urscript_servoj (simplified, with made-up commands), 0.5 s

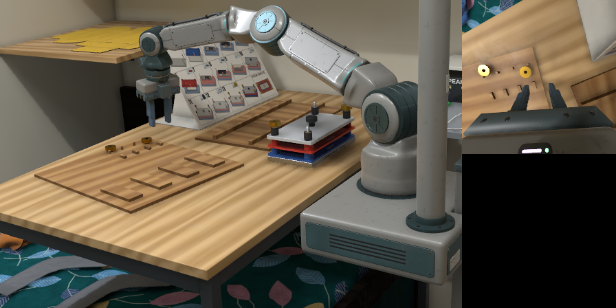R joints 18 64 40 45 -40 74 30, 778 -54 915, 11 -5 -99, -32 -95 1, 39. Torso joints 481. Base. Camera -539 1342 1461, 58 -75 -33, -80 -59 -7
servoj([0.3071, 1.1192, 0.7007, 0.7922, -0.6987, 1.2883, 0.5164])
rq_move(164)
set_torso([0.481])
set_base([0.000, 0.000, 0.0000])

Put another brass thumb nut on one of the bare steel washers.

servoj([0.1614, 1.2988, 0.7270, 0.3754, -0.7213, 1.4241, 0.1206])
set_base([0.000, 0.000, 0.0001])
